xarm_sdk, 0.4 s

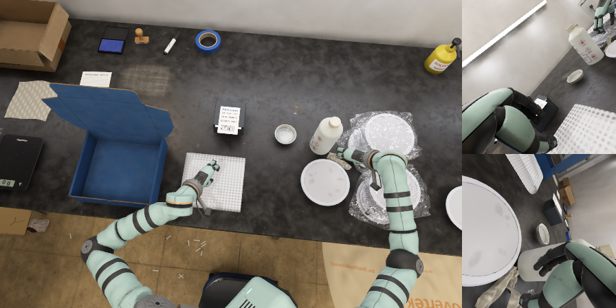R 646 -307 96, 33 -10 -94, 36 93 2, 38, tips 12 14 104, 18 65 105, 3 65 105. L 515 158 144, 32 -18 -93, -88 30 -36, 28, tips 13 -19 105, 18 -59 106, 3 -59 105. Base. Camera 189 60 1185, 36 4 -93, 11 -99 0
right.set_servo_cartesian([646.0, -306.5, 96.0, 178.6, 20.1, 158.2])
right.set_gripper_position(401)
right.move_thumb(12.4, 14.1, 104.0)
right.move_index(17.7, 64.9, 105.2)
right.move_middle(3.5, 64.7, 104.8)
left.set_servo_cartesian([514.6, 158.4, 143.6, -158.7, -3.7, -110.5])
left.set_gripper_position(293)
left.move_thumb(12.9, -19.0, 104.6)
left.move_index(17.7, -59.4, 105.6)
left.move_middle(3.5, -59.5, 105.1)
base.move(0.0, 0.0, 0.0)

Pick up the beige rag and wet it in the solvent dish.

right.set_servo_cartesian([646.0, -306.9, 95.9, 178.6, 20.0, 158.2])
right.set_gripper_position(407)
right.move_thumb(12.3, 13.8, 104.0)
right.move_index(17.6, 65.1, 105.2)
right.move_middle(3.5, 64.9, 104.9)
left.set_servo_cartesian([503.2, 65.0, 132.9, -152.6, -3.3, -115.8])
left.set_gripper_position(297)
left.move_thumb(12.9, -19.2, 104.6)
left.move_index(17.7, -58.9, 105.6)
left.move_middle(3.5, -59.2, 105.4)
base.move(-0.1, 0.1, 0.0)
